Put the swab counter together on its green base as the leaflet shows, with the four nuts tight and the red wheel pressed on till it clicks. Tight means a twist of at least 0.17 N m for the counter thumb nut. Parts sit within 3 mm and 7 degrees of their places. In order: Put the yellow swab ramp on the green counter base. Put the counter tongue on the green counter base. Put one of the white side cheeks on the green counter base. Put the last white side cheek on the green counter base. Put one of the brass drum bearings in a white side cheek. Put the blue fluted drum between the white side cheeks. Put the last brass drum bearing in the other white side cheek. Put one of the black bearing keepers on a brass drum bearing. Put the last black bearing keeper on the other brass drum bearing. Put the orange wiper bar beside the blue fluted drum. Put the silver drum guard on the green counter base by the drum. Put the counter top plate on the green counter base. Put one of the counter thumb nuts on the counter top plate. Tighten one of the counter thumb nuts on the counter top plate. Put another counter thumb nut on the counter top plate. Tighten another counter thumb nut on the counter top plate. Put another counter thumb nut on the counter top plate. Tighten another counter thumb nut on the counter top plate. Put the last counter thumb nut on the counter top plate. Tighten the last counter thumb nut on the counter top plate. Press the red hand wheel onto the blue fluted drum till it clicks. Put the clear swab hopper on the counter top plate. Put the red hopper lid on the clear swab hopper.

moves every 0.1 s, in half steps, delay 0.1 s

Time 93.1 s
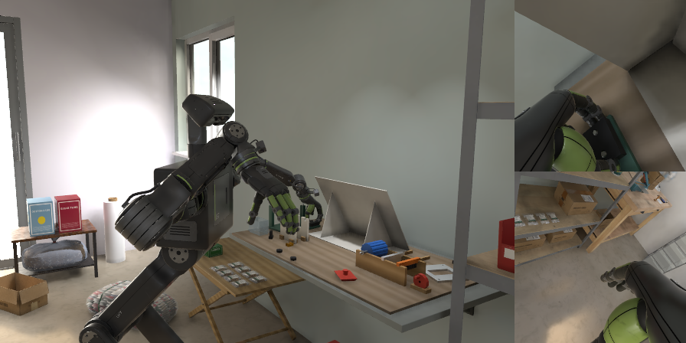C508 R510567494500600500584500446096t515488623i521606624m504606625r487607622l472604602e445557458 L566636762489599503422493438050t517485624i523420625m507421625r489457556l478458551e487555722

hold
hold
hold
L500498500
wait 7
L501498498
Lt500477496i499510499m500512497
Lt501500500i500500501m500501500
Lt500502500i500498500m500498500
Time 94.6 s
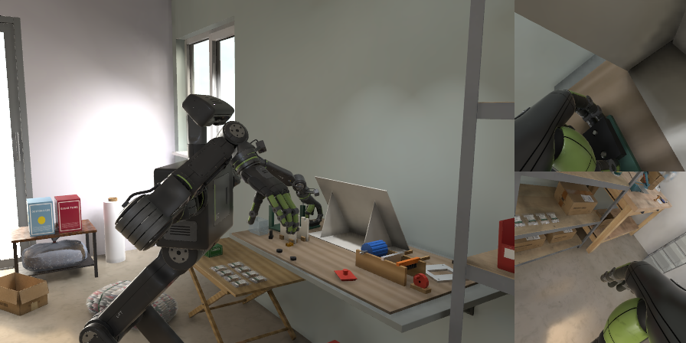C508 R510567495500600500584500446096t515488623i521606624m504606625r487607622l472604602e445557458 L566636762489599503422493438050t516486625i523420625m507421625r489457556l478458551e487555722

Lt500503500i500496500m500496500
Lt499510499i500490500m500490500r500501502l500501501
Lt499509499i500490500r500500504l501503503
Lt499504500i500496500m500497500r500501504l501502505
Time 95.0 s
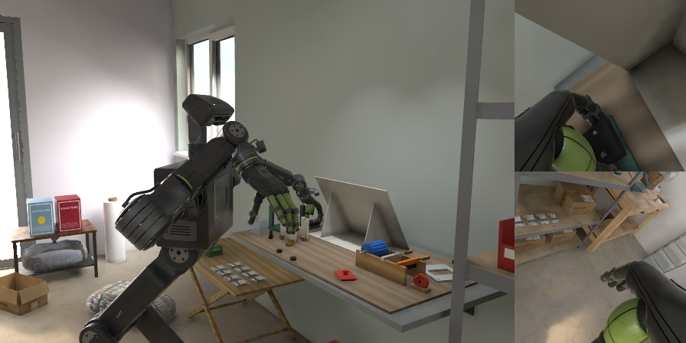C508 R510567495500600500584500446096t515488623i521606624m504606625r487607622l472604602e445557458 L566636762489599503422493438065t516493624i523413625m507414626r490457557l478459551e486555722

Lt499498500i500503500r501503504l501501503
Lr501502504l500500502
Lr500501504l500500502
L498492499r500500504
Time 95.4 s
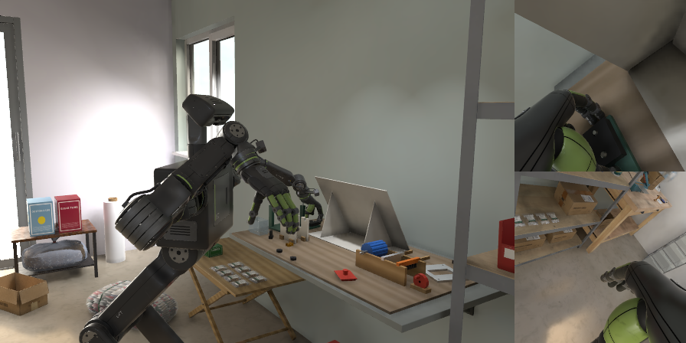C508 R510567495500600500584500446096t515488623i521606624m504606625r487607622l472604602e445557458 L566636762489599503422493438065t515494624i523413625m507413626r490460562l478461555e487555722

L498484499r500500502
L497476486r500500502l501500502
L496476463
L497476444
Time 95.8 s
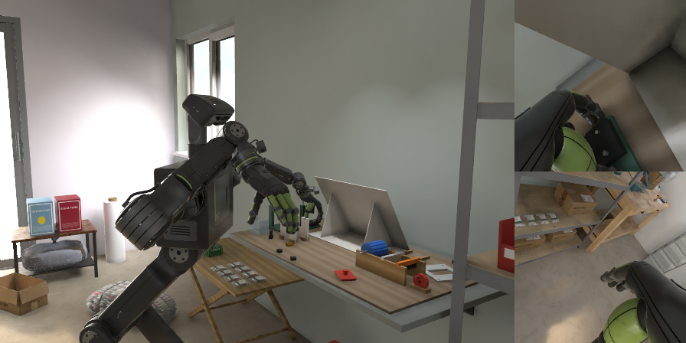C508 R510567495500600500584500446096t515488623i521606624m504606625r487607622l472604602e445557458 L565633760489599503422493438065t515493624i523414625m507413626r490460566l479461558e485553722

L497476433l500500501
L497476433l500500501
L497478433
L498482440
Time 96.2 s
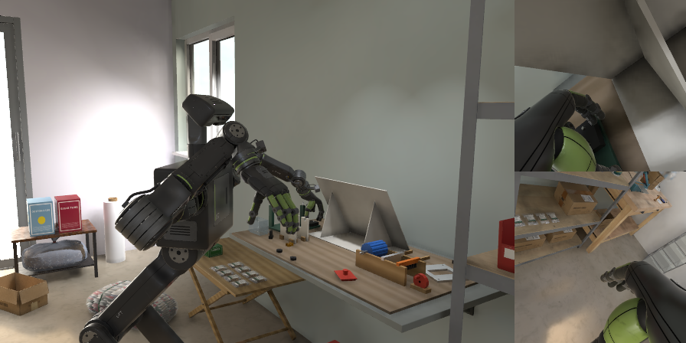C508 R510567495500600500584500446096t515488623i521606624m504606625r487607622l472604602e445557458 L565628747490599504422494438065t515493624i523414625m507413626r490460566l479461559e482547722

L497486456
L499492474
L500494489
hold
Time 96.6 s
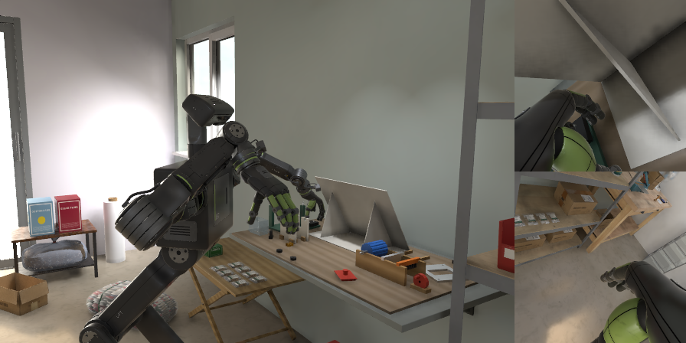C508 R510567495500600500584500446096t515488623i521606624m504606625r487607622l472604602e445557458 L565626739490599504422494438065t515493624i523414625m507413626r490460566l479461559e480545721

L501498498
hold
L496488499
L490470498
L482446498
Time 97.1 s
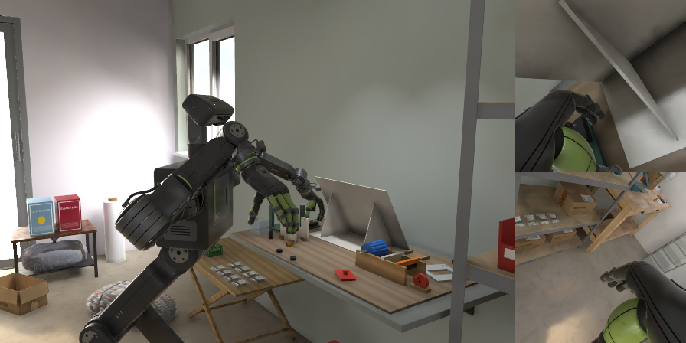C508 R510567495500600500584500446096t515488623i521606624m504606625r487607622l472604602e445557458 L564625739490599504422494438065t515493624i523414625m507413626r490460566l479461559e480544721

L474428495e462466493
L469420493
L464420489
L456428482
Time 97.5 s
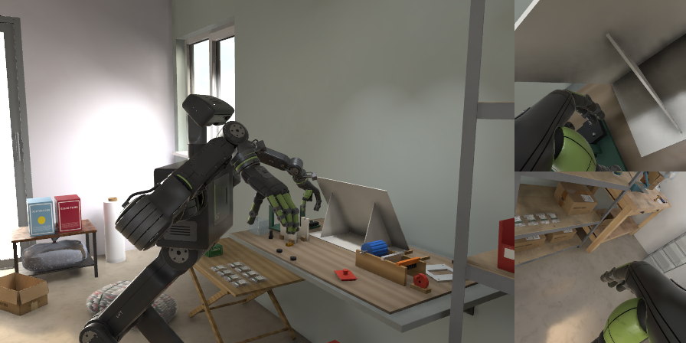C508 R510567495500600500584500446096t515488623i521606624m504606625r487607622l472604602e445557458 L559612738490599504422494438065t515493624i523414625m507413626r490460566l479461559e473537719

L447438470
L440456461499500502500
L432476452
L432490465
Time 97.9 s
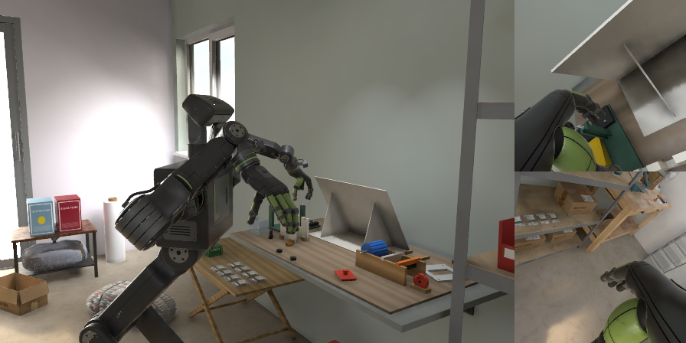C508 R510567495500600500584500446096t515488623i521606624m504606625r487607622l472604602e445557458 L548599732490599504422494438065t515493624i523414625m507413626r490460566l479461559e460527715

L437496492
L442500519
L446500538
L451500536
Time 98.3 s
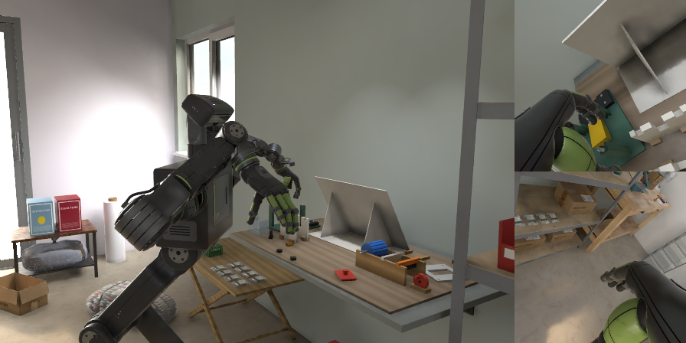C508 R509567494500600500584500446096t515488623i521606624m504606625r487607622l472604602e445557458 L534597730489599504422494438065t515493624i523414625m507413626r490460566l479461559e448523709

L457498519
L471498502
L488498498
hold
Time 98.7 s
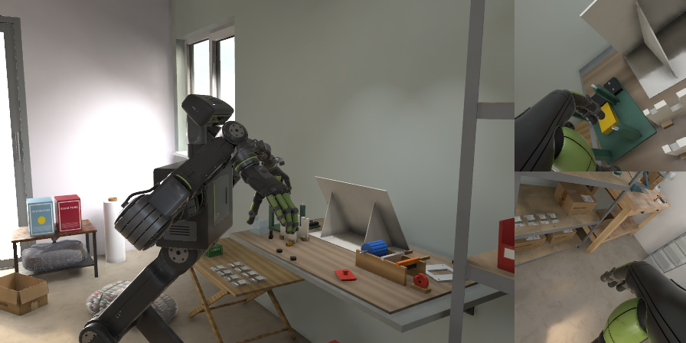C508 R509567495500600500584500446096t515488623i521606624m504606625r487607622l472604602e445557458 L525597734489599503422493438065t515493624i523414625m507413626r490460566l479461559e440523705

hold
L503500499
R503496499 L503496499
R501482498e500484500 L503482499e497488503
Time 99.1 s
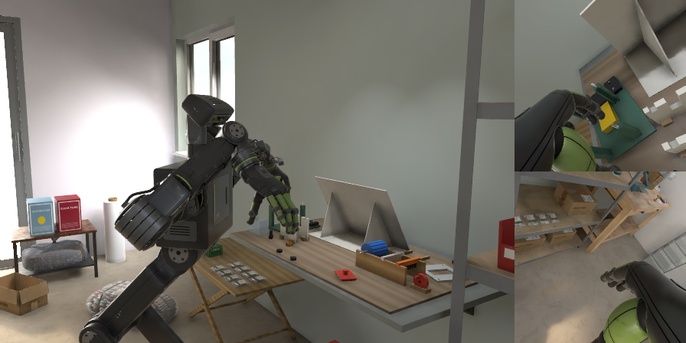C508 R509567495500600500584500446096t515488623i521606624m504606625r487607622l472604602e445557458 L524597734489599503422493438065t515493624i523414625m507413626r490460566l479461559e440523705

R501466498e498464499 L503464499e497470503
R503452499e500452500 L503452499e498456499
R503450499e506456500 L503450499e497456497
R503452499e506458500 L502450501e497458497
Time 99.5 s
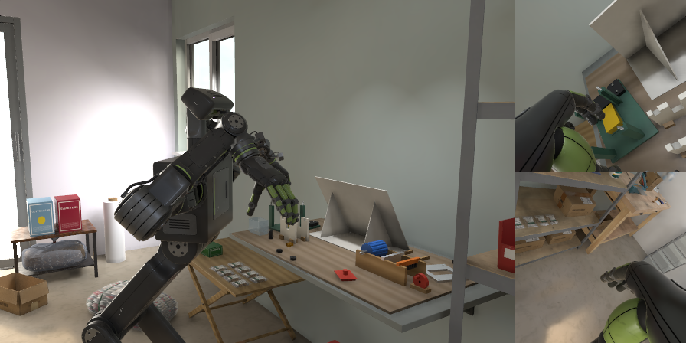C508 R509560494500600500584500446096t515488623i521606624m504606625r487607622l472604602e445551458 L524591734489599503422493438065t515493624i523414625m507413626r490460566l479461559e439517705

R503460499e502460501 L502458501e498460499
R503462499e500460500 L501460498e500460500
R503464499e498462499 L501464498e499462502
R503476499e492466499 L503476499e501466504
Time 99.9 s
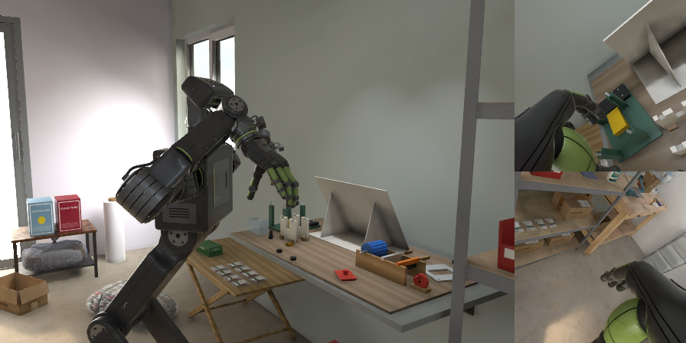C508 R509551494500600500584500446096t515488623i521606624m504606625r487607622l472604602e446542458 L524581734489599503422493438065t515493624i523414625m507413626r490460566l479461559e439508705

L503492499
hold
R500500500
hold
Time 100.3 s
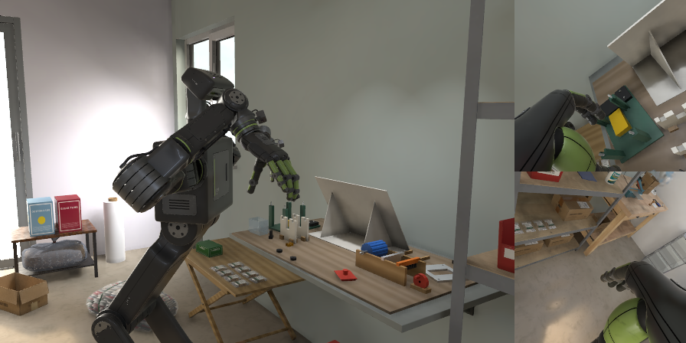C508 R510548494500600500584500446096t515488623i521606624m504606625r487607622l472604602e445538458 L525579734489599503422493438065t515493624i523414625m507413626r490460566l479461559e440504706

hold
hold
L504498495497498497500
L509498486492494493500
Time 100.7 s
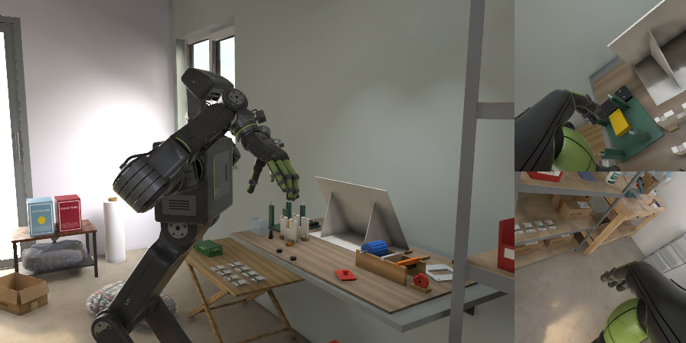C508 R509548495500600500584500446096t515488623i521606624m504606625r487607622l472604602e445538458 L525578734489599503422493438065t515493624i523414625m507413626r490460566l479461559e439504706

L516498478485490488500e500500500
L523496470476486483500e504498499
L531494462469480480500e502500501
L537490456462474476500e499504502
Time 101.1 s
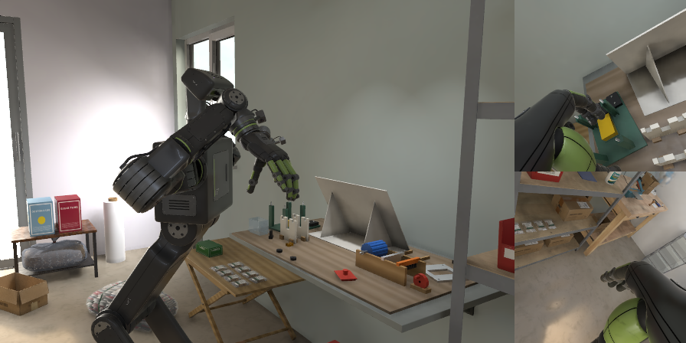C508 R509548495500600500584500446096t515488623i521606624m504606625r487607622l472604602e445538458 L529578729500599489427492432065t515493624i523414625m507413626r490460566l479461559e439504706

L542484449453470470500e499504502
L547476447446464468500e499504504
L549466447439458468500e499506504
L552458449431454467500e499508504
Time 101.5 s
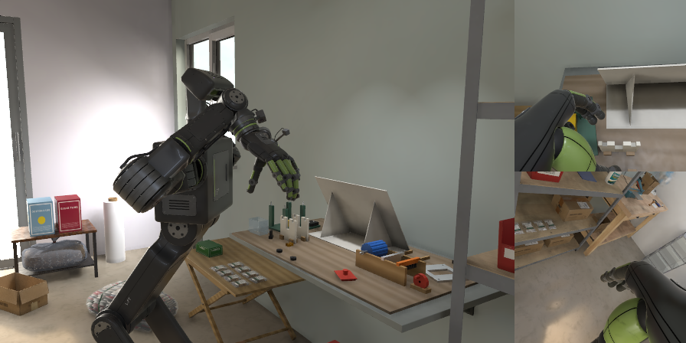C508 R509548495500600500584500446096t515488623i521606624m504606625r487607622l472604602e445538458 L539574717527587459443480420065t515493624i523414625m507413626r490460566l479461559e439505706

L555450454423450466500e501508504
L554442462416446468500e501508504
L552434474408444467500e501508504
L549430488401442469500e500510506
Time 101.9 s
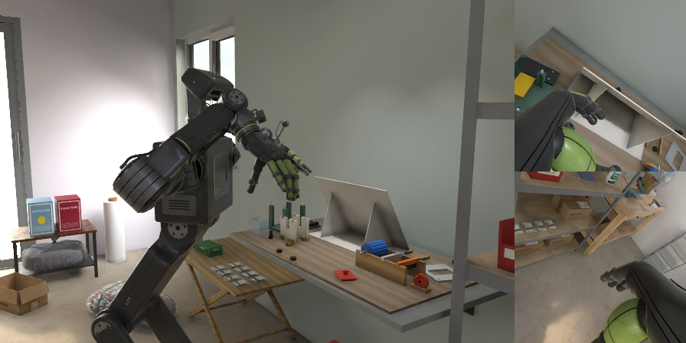C508 R509548495500600500584500446096t515488623i521606624m504606625r487607622l472604602e445538458 L552562706566544439465445424065t515493624i523414625m507413626r490460566l479461559e440506707

L544432503395438473500e500512506
L536436517390436475500e500512506
L527444531387436476500e498510506
L517456542383436477500e498512506
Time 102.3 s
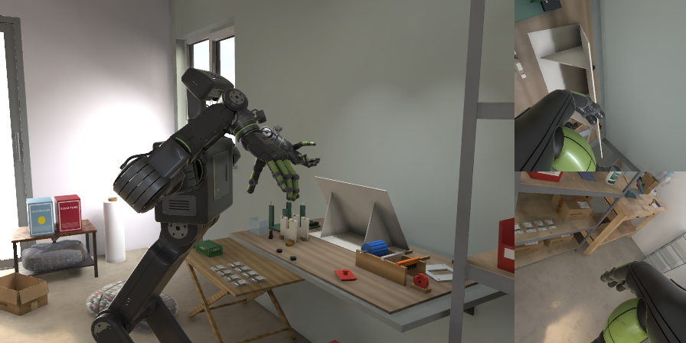C508 R509548495500600500584500446096t515488623i521606624m504606625r487607622l472604602e445538458 L562545709593486467476407470065t515493624i523414625m507413626r490460566l479461559e440508708

L510472548378438477500e501510504
L501488551376438479500e501510504
L492506552377436481500
L484522551373434482500
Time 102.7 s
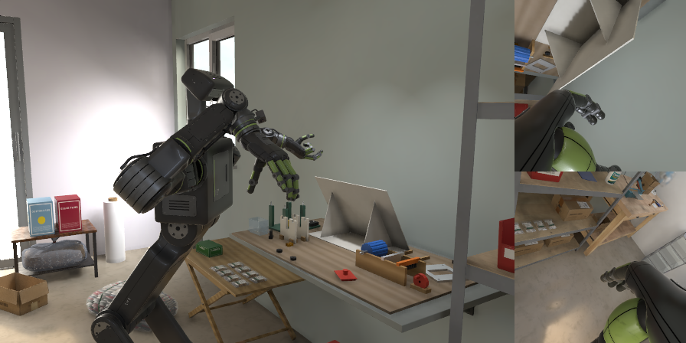C508 R509548495500600500584500446096t515488623i521606624m504606625r487607622l472604602e445538458 L564540722590471534459417537065t515493624i523414625m507413626r490460566l479461559e440509709

L479536541377436481500
L475546529383438483500e502508505
L472554518388438485500e505504504
L470556506394438487500e502506505
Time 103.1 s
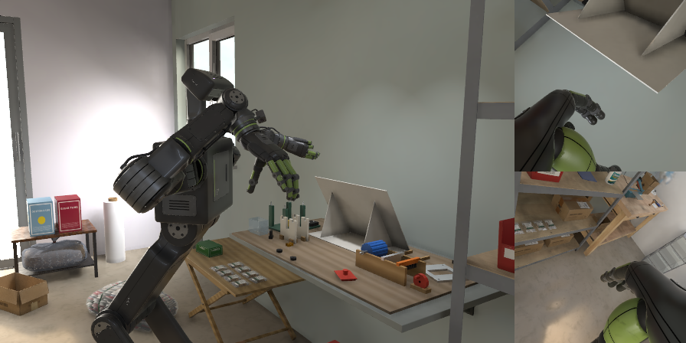C508 R509548495500600500584500446096t515488623i521606624m504606625r487607622l472604602e445538458 L558549732558517579425474561065t515493624i523414625m507413626r490460566l479461559e440512710

L468558495400438489500e502506505
L467556484408440490500e503504503
L468554476414440492500
L468548470420444497500
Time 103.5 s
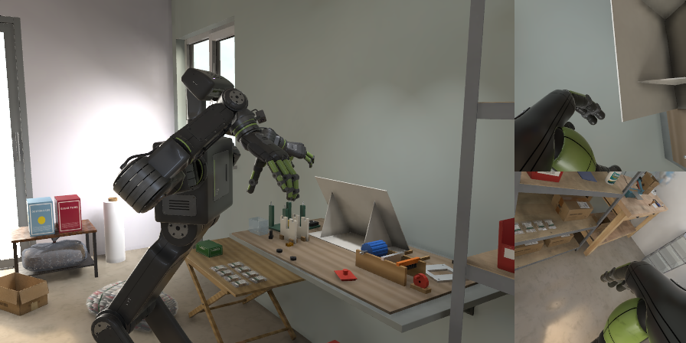C508 R509548495500600500584500446096t515488623i521606624m504606625r487607622l472604602e445538458 L549564730527569567404514524065t515493624i523414625m507413626r490460566l479461559e441513711

L470544466430448500500
L472538465438452501500
L476532466446456502500
L477526468454460503500
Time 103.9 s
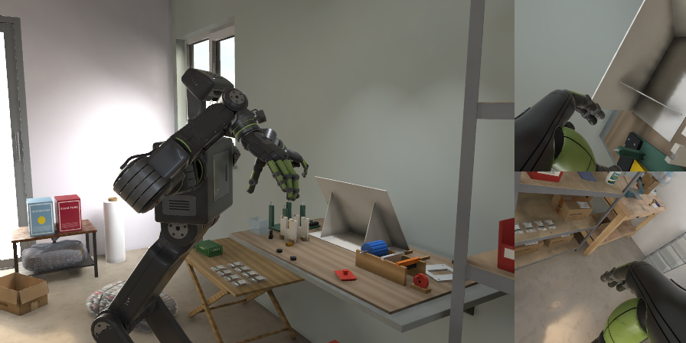C508 R509548495500600500584500446096t515488623i521606624m504606625r487607622l472604602e445538458 L542574722508595530404516477065t515493624i523414625m507413626r490460566l479461559e441515712

L481520470462466505500
L485514476471472504500
L488510481477480505500
L493508485484486503500
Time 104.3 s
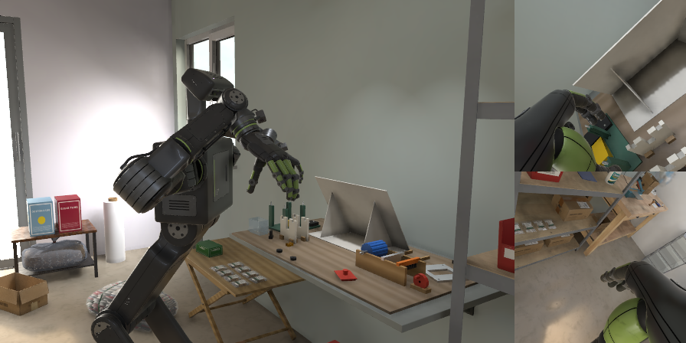C508 R509548495500600500584500446096t515488623i521606624m504606625r487607622l472604602e445538458 L538578716501600506412504452065t515493624i523414625m507413626r490460566l479461559e441515712

L496504492491492501500
L499500496
hold
hold
hold
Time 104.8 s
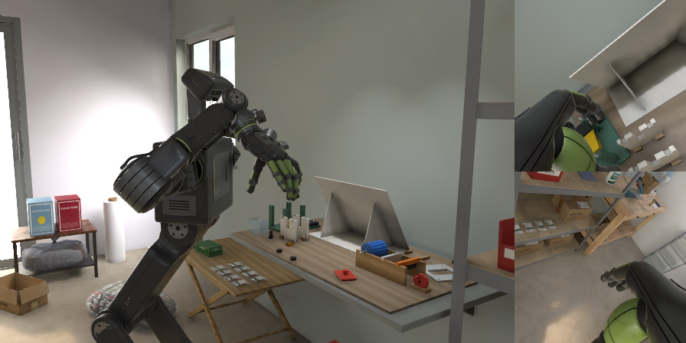C508 R509548495500600500584500446096t515488623i521606624m504606625r487607622l472604602e445538458 L537579714501600500415500448065t515493624i523414625m507413626r490460566l479461559e441515712

hold
hold
L502500501
hold
L502500501
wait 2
L515514495t500493500i501506500m500506500
L531532492499498502500t500487500i501512500m500512500
L548550490t500487500i500512500m500512500
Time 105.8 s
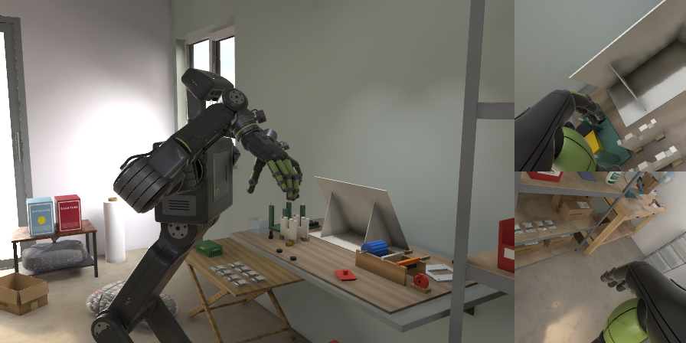C508 R509548494500600500584500446096t515488623i521606624m504606625r487607622l472604602e445538458 L538581714501600500415501448063t515492624i523415625m507414626r490460566l479461559e443516713

L559560489t500489500i500512500m500513500
L551550489502500501500t500491500i500505500m500506500
L533532491t500493500i500505500m500506500
L515514495t500498500i500504500m500504500
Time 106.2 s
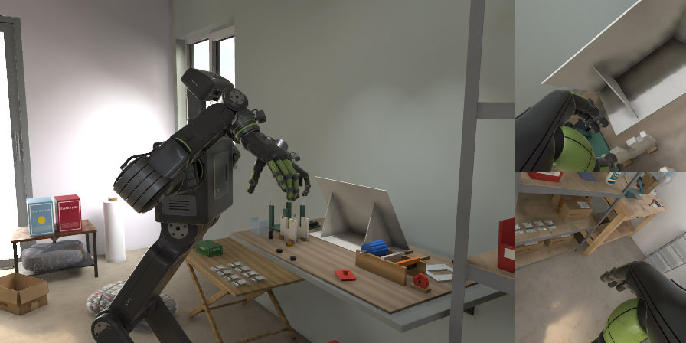C508 R510548495500600500584500446096t515488623i521606624m504606625r487607622l472604602e445538458 L548592712499600500415499447033t515478624i524429626m507430626r490460566l479461559e457521719

Lt500497500
Lt500494499i499504499m500505498r500500499
Lt500498500i500501500m500501500r500501500
L502502501r500501500
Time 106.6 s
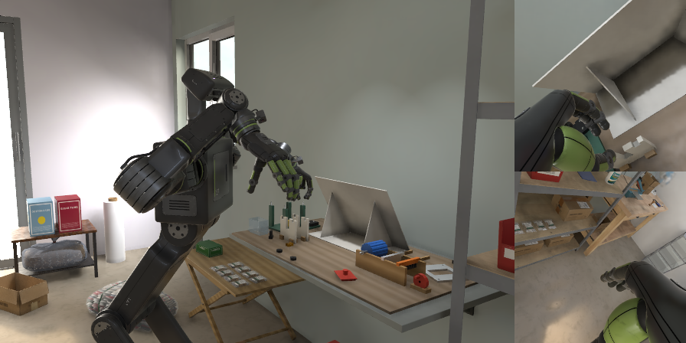C508 R510548494500600500584500446096t515488623i521606624m504606625r487607622l472604602e445538458 L550594711499600500415499447024t515473624i524434625m507434625r490460566l479461559e460522720

L504518499r500500501
L505538498m500499500r500499500
L507556498
L507564498501502498500
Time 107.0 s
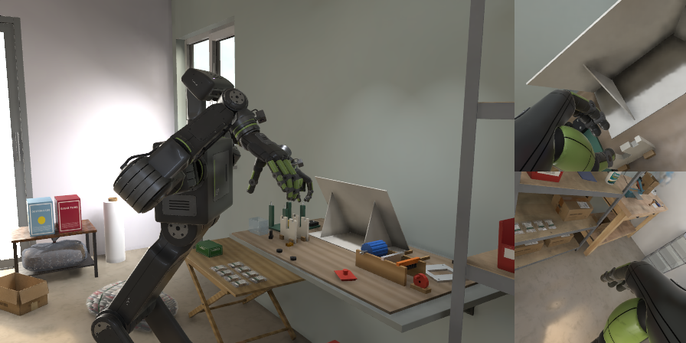C508 R510548494500600500584500446096t515488623i521606624m504606625r487607622l472604602e445538458 L551598711499600500415499447023t515472624i524434626m507434626r490460566l479461559e462523720

L507566498
L505562498
L503554497
L503544499
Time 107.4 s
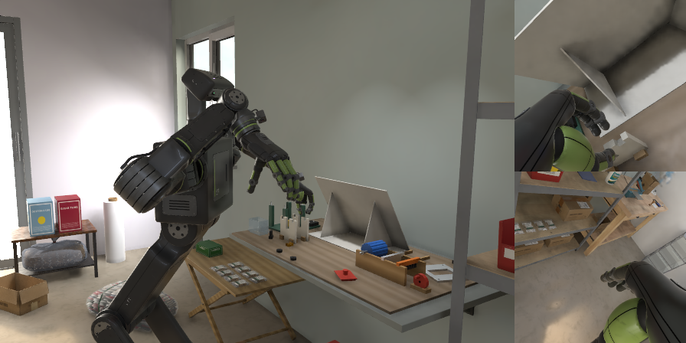C508 R510548495500600500584500446096t515488623i521606624m504606625r487607622l472604602e445538458 L552612711500600500414500448024t515472624i524434626m507434625r490459566l479461559e468528722

L501534498
L500522500
L498512499
L500502500
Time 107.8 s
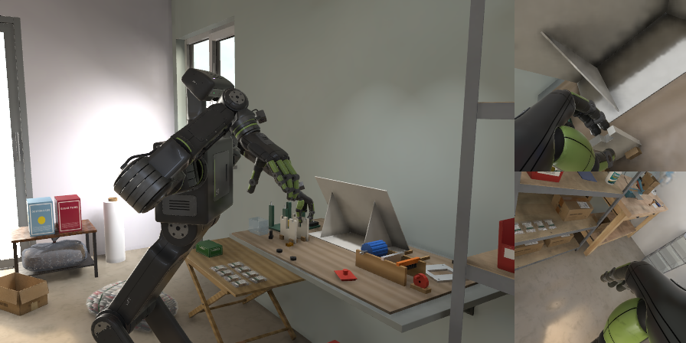C508 R510548495500600500584500446096t515488623i521606624m504606625r487607622l472604602e445538458 L552620711500600500414500449024t515472624i524434626m507433625r490459566l479461559e472531723

hold
Lt500495500i500506500m500505500
hold
Li500506500m500505500
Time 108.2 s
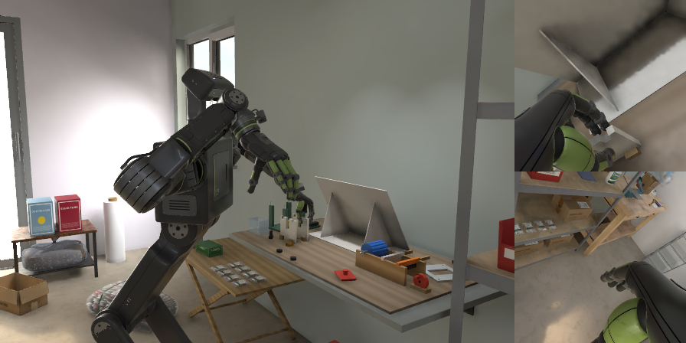C508 R510548495500600500584500446096t515488623i521606624m504606625r487607622l472604602e445538458 L552621711500600500414500448019t515470624i524436626m507436626r490459566l479461559e472531723

Lt500496500i500506500m500506500
Lt500496500i500506500m500505500
Li500506500m500506500
Lt499500500m500506500
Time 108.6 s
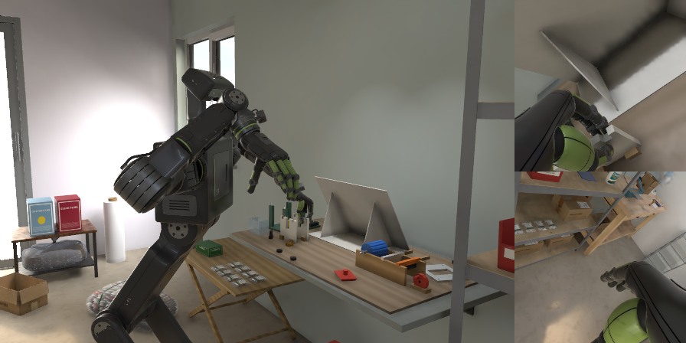C508 R510548495500600500584500446096t515488623i521606624m504606625r487607622l472604602e445538458 L552621711500600500414500448008t515466624i524443626m507442626r490459566l479461559e472531723

Lt500501500i499501500m500506500
Lt501489496i498506497m499504497r500500499l500500499
Lt502476492i498510496m499507495r500500497l500500497
Lt503468487i497514494m499510493l501500497
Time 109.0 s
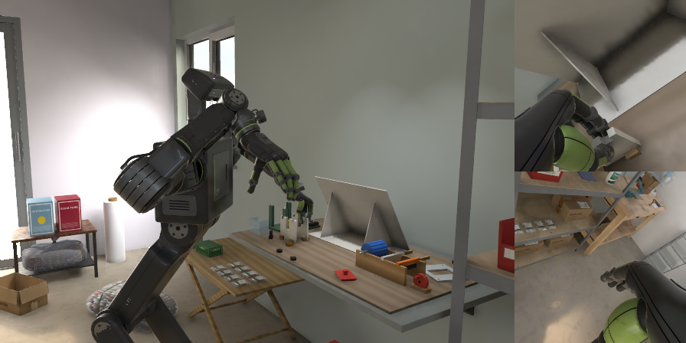C508 R510548495500600500584500446096t515488623i521606624m504606625r487607622l472604602e445538458 L552621711500600500414500448006t515467624i523446625m506446626r490459566l479461559e472531723

Lt503471488m499512494r500500497
Li496516493m499513493r500500497l501499498
Ll500500498
Lr500500497l500500498
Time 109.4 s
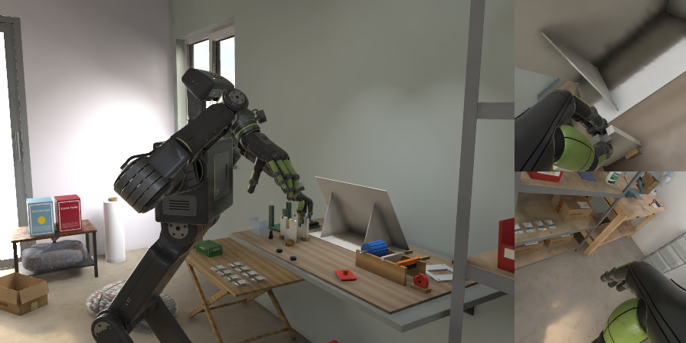C508 R510548495500600500584500446096t515488623i521606624m504606625r487607622l472604602e445538458 L552621711500600500414500448004t515464624i523445626m507445625r490460562l479460556e472531723

L499496497r500500497l500500498
L499478497
L500458500r500499497l500499498
L498444499e474486497
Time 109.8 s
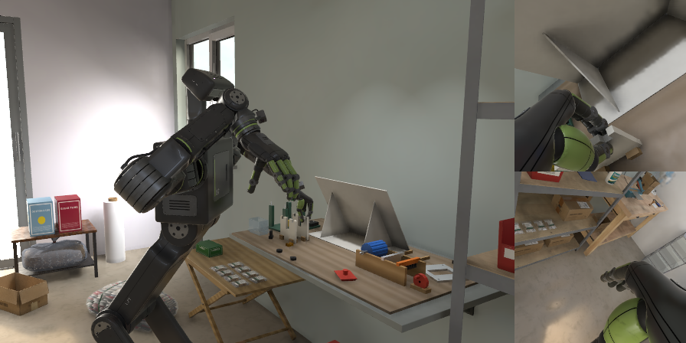C508 R510548495500600500584500446096t515488623i521606624m504606625r487607622l472604602e445538458 L552618711500600500414500448004t515464624i523445626m508445625r490460559l479460553e471530723

L498438499500502500500e467484497
L496432505498516499500r499499499l500499499
L491432512500532500500
L492436516500542500500
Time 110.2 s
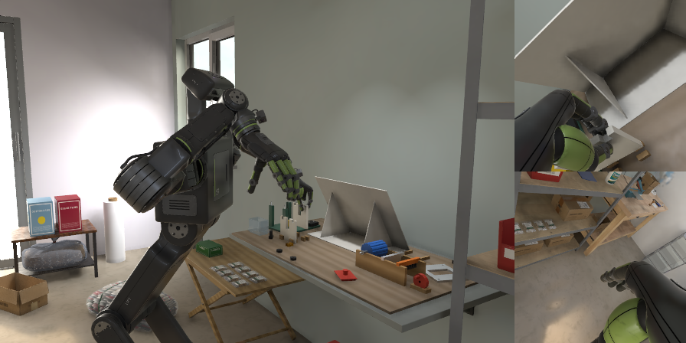C508 R510548495500600500584500446096t515488623i521606624m504606625r487607622l472604602e445538458 L551605712500600500411500455004t515464624i523445626m508445625r490458557l478459552e464526721

L492442516498544499500t504473488r500499499l500499499e475438476
L492444516500546500500e478446477
L493448519500544500500e474486489
L493454519501544498500e464536504
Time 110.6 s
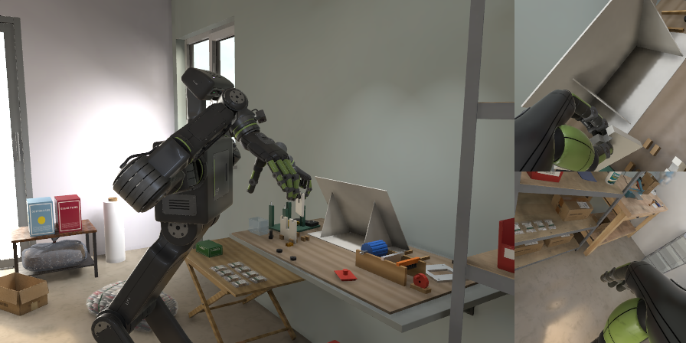C508 R510548495500600500584500446096t515488623i521606624m504606625r487607622l472604602e445537458 L550593716500600500401500486004t516464624i523445626m508445625r490458556l478458551e458514717

L490456522499546497500e463568514
L486456533498554499500e477576517
L480462548500562500500e499562515
L476476560500566500500e516554514
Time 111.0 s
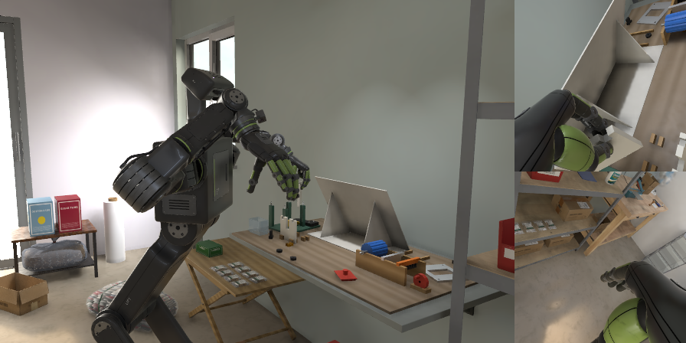C508 R509548495500600500584500446096t515488623i521606624m504606625r487607622l472604602e445538458 L547584723500600500402500520004t516464624i524445626m508445625r490457556l478458551e451525719

L472488566501566498500
L472494571501564498500
L473498569503558499500
L478500554503546499500
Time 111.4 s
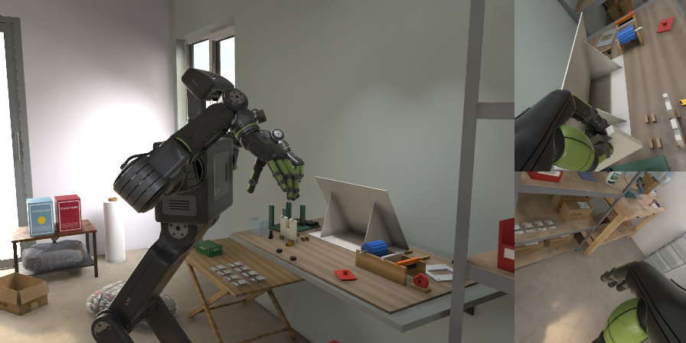C508 R510548495500600500584500446096t515488623i521606624m504606625r487607622l472604602e445538458 L541582737501600499422501562004t516464624i523445626m508445625r490457556l478458551e457535722

L485500535502532501500i497515494m497514492r500499500
L492498516501516503500
hold
hold
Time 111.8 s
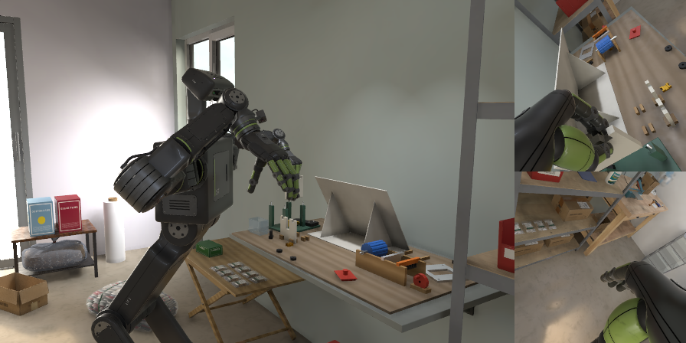C508 R510548495500600500584500446096t515488623i521606624m504606625r487607622l472604602e445538458 L538582744501600499435501576004t516464624i524445626m507445625r490457556l478458551e465538723

L501498498502500501500
L500504500502498501500
L501520503499494502500
L503534503499492502500
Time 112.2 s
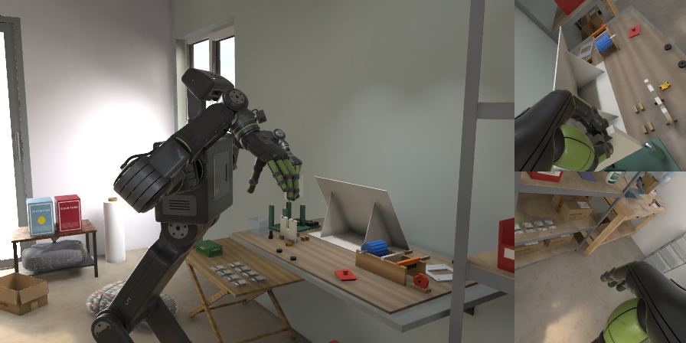C508 R510548495500600500584500446096t515488623i521606624m504606625r487607622l472604602e445538458 L538583744500600500435500576004t516464624i524445626m507445625r490457556l478458551e465538723

L504538501
L500530500500498500500
L501514498
L501502498
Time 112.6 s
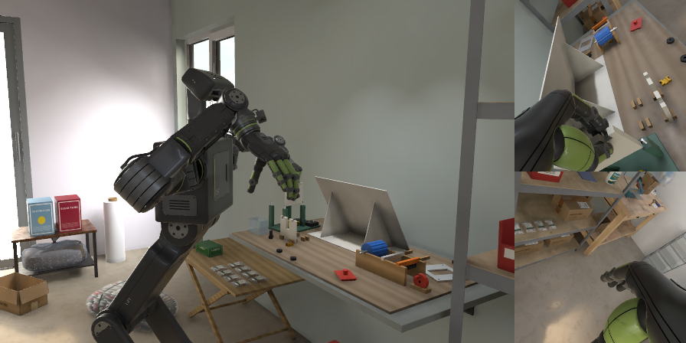C508 R510548495500600500584500446096t515488623i521606624m504606625r487607622l472604602e445538458 L538591745499600499432500574004t516464624i524445626m507445625r490457556l478458551e465539723

hold
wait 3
L499496496
hold
hold
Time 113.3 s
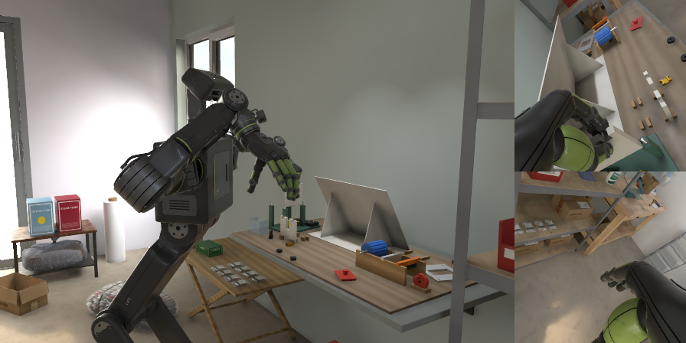C508 R510548495500600500584500446096t515488623i521606624m504606625r487607622l472604602e445538458 L539591745499600499432500573004t516464624i524445626m507445625r490457556l478458551e465539723

L499496497
L499500497
L499504496502500501500
L502506494
L501508496
